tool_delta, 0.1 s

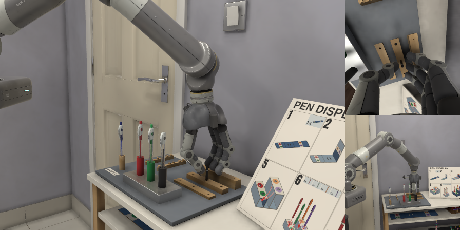R 101 287 793, 12 99 5, 92 -13 36, 16, tips 0 -21 176, 30 18 178, 0 18 178, -30 18 178. Base. Camera 1118, 0 19 98, 100 -3 0

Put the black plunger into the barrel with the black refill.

R500500504500500500501t500500500i500500500m500500500r500500500 B500500500
